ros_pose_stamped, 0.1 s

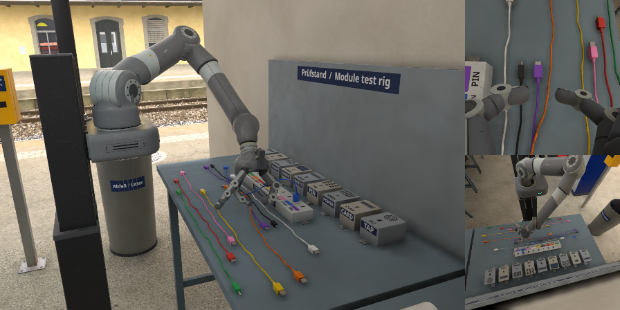R 441 -168 64, -12 -58 -80, -99 9 8, 34, tips 0 -29 158, 30 125 157, 0 28 160, -30 122 159. Base. Camera -35 -1163 554, 35 89 -28, 93 -38 -3
pose: {position: {x: 0.4411, y: -0.1683, z: 0.0640}, orientation: {x: 0.650, y: -0.692, z: 0.181, w: 0.256}}
gripper: {position: 0.0336}
thumb: {thumb_x: 0.0000, thumb_y: -0.0294, thumb_z: 0.1576}
index: {index_x: 0.0303, index_y: 0.1246, index_z: 0.1571}
middle: {middle_x: 0.0000, middle_y: 0.0275, middle_z: 0.1600}
ring: {ring_x: -0.0303, ring_y: 0.1223, ring_z: 0.1592}
base: {forward: 0.0000, left: 0.0000, turn_left: 0.000}

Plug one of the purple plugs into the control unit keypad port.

pose: {position: {x: 0.4396, y: -0.1677, z: 0.0570}, orientation: {x: 0.652, y: -0.692, z: 0.181, w: 0.253}}
gripper: {position: 0.0339}
thumb: {thumb_x: 0.0000, thumb_y: -0.0290, thumb_z: 0.1575}
index: {index_x: 0.0303, index_y: 0.1244, index_z: 0.1576}
middle: {middle_x: 0.0000, middle_y: 0.0276, middle_z: 0.1599}
ring: {ring_x: -0.0303, ring_y: 0.1256, ring_z: 0.1559}
